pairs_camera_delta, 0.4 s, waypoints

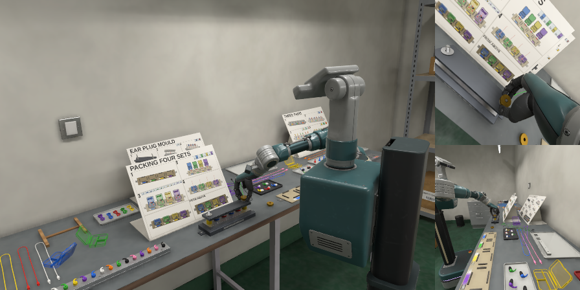R 113 220 1346, 3 96 27, -75 -16 65, 21, tips 17 28 124, 24 65 126, 7 64 124, -11 43 56, -22 42 51. Base. Camera 668, -5 -96 -27

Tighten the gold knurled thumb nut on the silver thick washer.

position x=+1 y=+1 z=+2 rotation rx=+2.3 ry=+47.8 rz=+13.2 grip=-14 thumb thumb_x=-1 thumb_y=+15 thumb_z=-4 index index_x=-2 index_y=-10 index_z=-3 middle middle_x=+0 middle_y=-7 middle_z=-3 ring ring_x=+1 ring_y=+0 ring_z=+0 little little_x=+1 little_y=-1 little_z=+1 | base forward=+0 left=+0 turn_left=-0.1
